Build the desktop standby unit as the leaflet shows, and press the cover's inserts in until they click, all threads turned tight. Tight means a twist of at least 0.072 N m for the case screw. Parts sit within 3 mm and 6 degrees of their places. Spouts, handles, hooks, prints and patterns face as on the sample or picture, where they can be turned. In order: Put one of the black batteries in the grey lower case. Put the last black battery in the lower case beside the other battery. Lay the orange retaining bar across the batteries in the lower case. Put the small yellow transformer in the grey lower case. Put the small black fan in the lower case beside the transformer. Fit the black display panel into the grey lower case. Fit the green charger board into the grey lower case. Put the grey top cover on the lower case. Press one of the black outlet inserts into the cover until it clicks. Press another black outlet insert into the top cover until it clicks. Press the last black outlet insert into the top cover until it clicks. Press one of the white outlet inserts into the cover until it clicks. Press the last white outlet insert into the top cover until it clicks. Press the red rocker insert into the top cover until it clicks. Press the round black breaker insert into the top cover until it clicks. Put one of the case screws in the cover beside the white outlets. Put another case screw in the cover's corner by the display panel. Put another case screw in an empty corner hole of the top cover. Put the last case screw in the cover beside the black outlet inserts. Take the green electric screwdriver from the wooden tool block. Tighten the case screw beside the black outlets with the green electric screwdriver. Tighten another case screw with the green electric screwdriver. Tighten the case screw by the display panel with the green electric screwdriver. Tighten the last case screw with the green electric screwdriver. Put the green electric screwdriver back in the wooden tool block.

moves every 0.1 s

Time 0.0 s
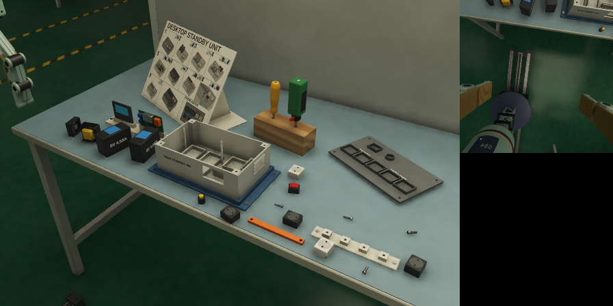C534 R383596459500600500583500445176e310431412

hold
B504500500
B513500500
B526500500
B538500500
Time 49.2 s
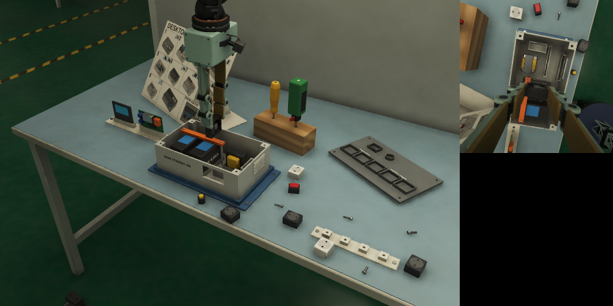C534 R492639508498600500448499414049e409481473

R550506475500502497500
R547509476500502498500
R539512481500502498500
R529517487
R517522493499501497500
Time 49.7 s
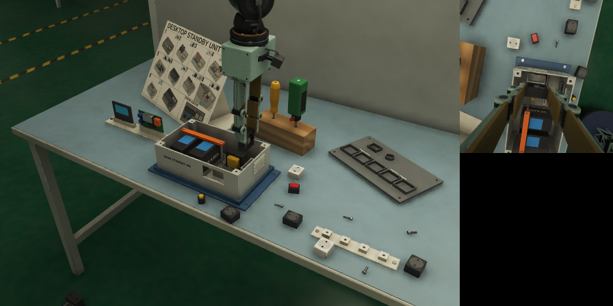C534 R515645496498600501445499416049e422495467

R508527497
R503525499
R500519500
R499510501
hold
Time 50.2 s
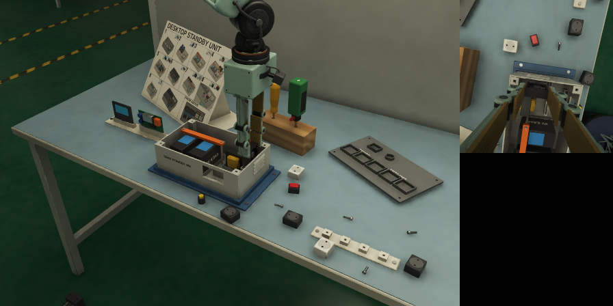C534 R517654496500600500445500416049e425501467

hold
hold
hold
R500502500
R500504499
R500506499
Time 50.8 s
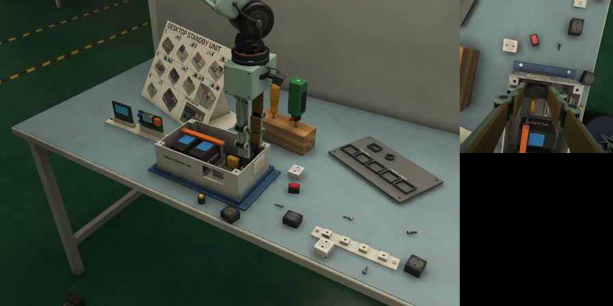C534 R517655496500600500445500416049e425501468

R500506500
R500505500
R500505500
R500506500
R500506500
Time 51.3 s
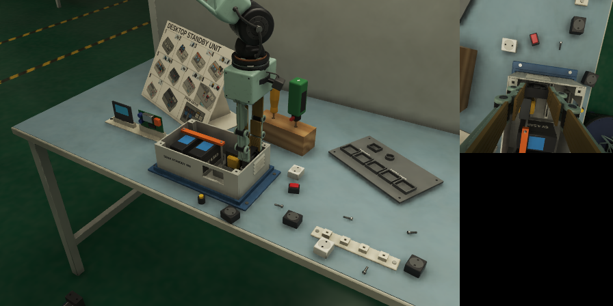C534 R517658496500600500445500416049e426503468

R500506500
R500505500
R500506500
R500505500
hold
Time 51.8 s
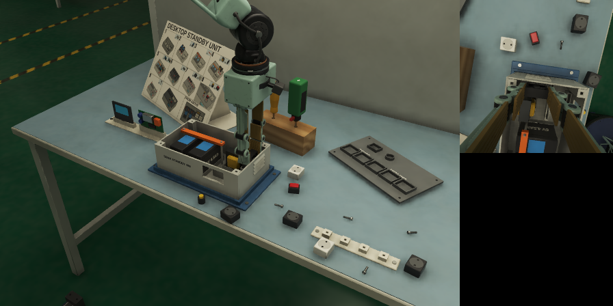C534 R517661496500600500445500416049e427504468

hold
R500501500500501500510
R500501500500501500506
R500501500500500500500
hold
R501497500
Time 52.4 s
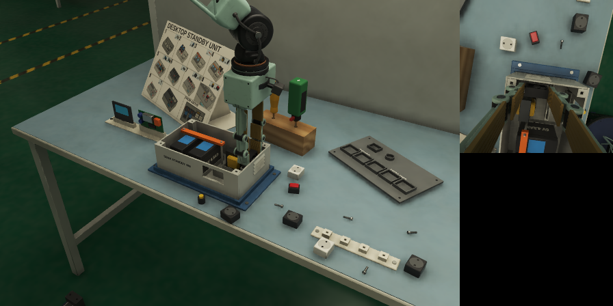C534 R516661496500600500445500417055e427504468

R501491500
R499482501500499500500
R495476504500497500500
R487478511500493500540
R477484520500489500540
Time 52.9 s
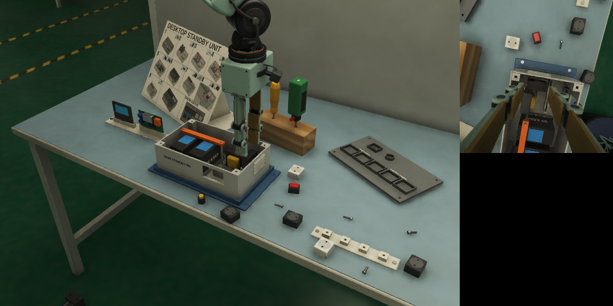C534 R514653498500600501449501414056e423498468

R466491528500485500540
R460496534499482500534
R456499536499481501500
R456500537500481501500
R456500536500481502500
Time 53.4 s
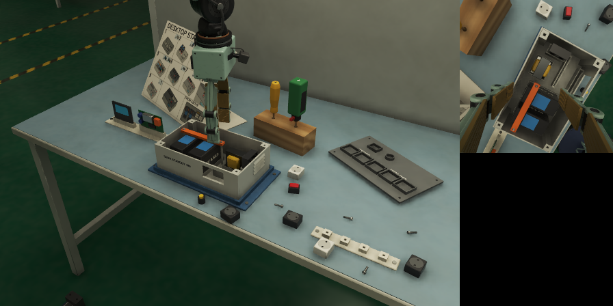C534 R494650515502600500479500402102e412487479

R455499537500481502500
R455500537500481502500
R456501537500482501500
R456500536501482501500
R455501537501481502500
